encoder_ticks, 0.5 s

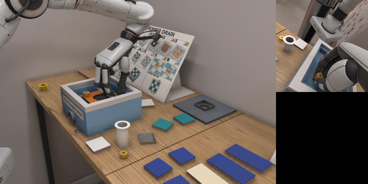R joints 50 40 67 -52 142 132, 388 -413 99, -2 -1 -100, -55 83 0, 14, tips 21 48 177, 34 83 178, 8 84 177, -15 61 79, -31 60 72. Torso joints 458. Base. Camera -486 -464 492, 91 -4 -41, -3 -100 1
2618,2503,2812,1453,3659,3549,14,21,48,177,34,83,178,8,84,177,-15,61,79,-31,60,72,458,0,0,2048

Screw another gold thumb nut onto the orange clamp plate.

2666,2496,2818,1592,3620,3733,18,21,46,177,34,85,178,8,85,177,-15,61,79,-31,60,72,458,0,0,2048
